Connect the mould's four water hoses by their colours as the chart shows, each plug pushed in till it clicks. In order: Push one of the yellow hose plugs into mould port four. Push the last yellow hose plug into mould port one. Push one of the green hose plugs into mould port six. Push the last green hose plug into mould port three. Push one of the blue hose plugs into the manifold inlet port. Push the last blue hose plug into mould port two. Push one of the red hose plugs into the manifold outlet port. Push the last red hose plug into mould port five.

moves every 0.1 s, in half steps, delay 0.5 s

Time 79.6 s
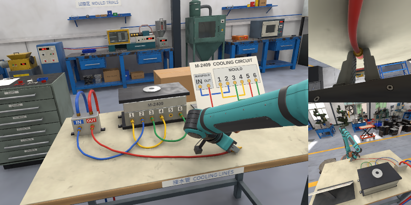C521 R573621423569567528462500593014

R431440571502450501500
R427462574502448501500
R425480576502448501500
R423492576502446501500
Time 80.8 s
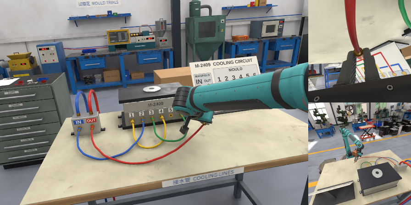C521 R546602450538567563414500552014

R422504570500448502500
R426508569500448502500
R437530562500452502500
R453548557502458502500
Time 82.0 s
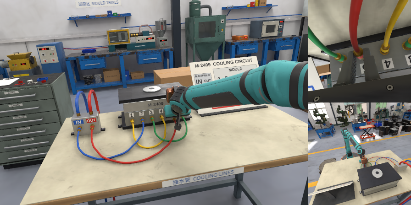C521 R517611479488567574401500484014

R502498511
R501498516
R498496520
R498496524
R497496526
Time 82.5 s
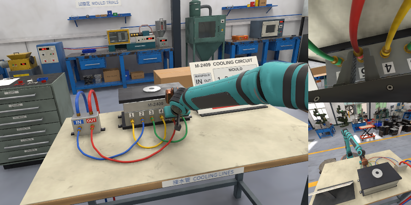C521 R516612482487567573402500482014

R497498528
R497498528
hold
hold
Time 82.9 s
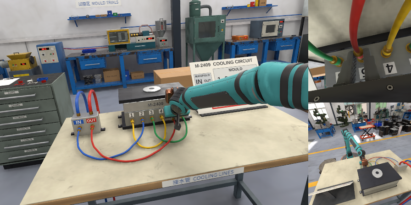C521 R516612484487567573402500482014

R502498502
R503498492
R504498491
hold
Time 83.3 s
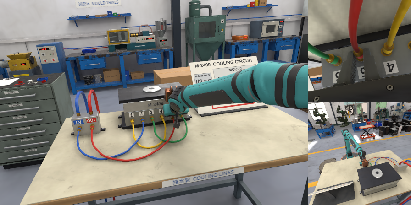C521 R515612487487568572402500482014

hold
hold
R503498492498500500516
hold
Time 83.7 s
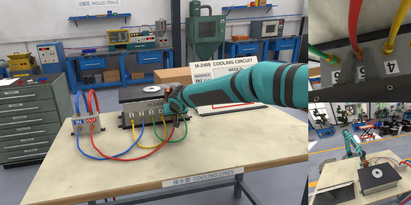C521 R515612488487567573402500482014

hold
hold
R501490492
R504474480
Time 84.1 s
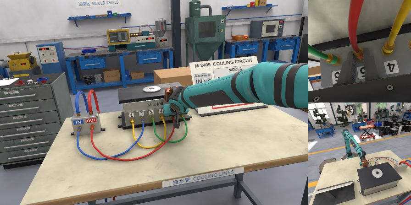C521 R515612488486566574402500482014

R501450460
R495426436
R479414417498500500500
R457412403496500499500
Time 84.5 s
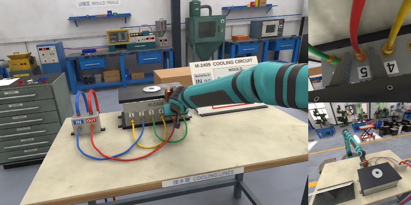C521 R515612487487567573402500482030

R437414397494500499500
R426416393492500499500
R422418392492500499500
R420418392492500499500
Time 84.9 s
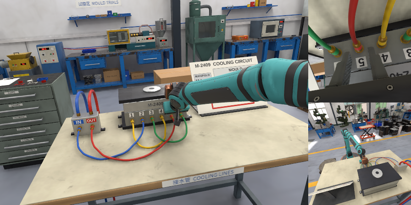C521 R515603479487567573402500482030

R420420392
R420418392494500499500
R422420392492500501500
R423420395492500501500
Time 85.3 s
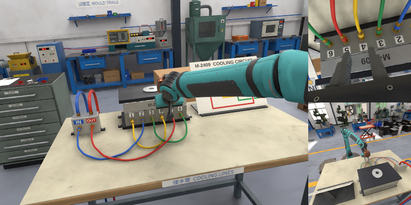C521 R506592465487569571402500482030

R431430406492500501500
R444444425
R464460449
R481478472
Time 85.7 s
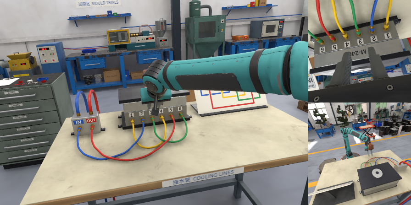C521 R493580449488571569402501482030

hold
hold
hold
hold
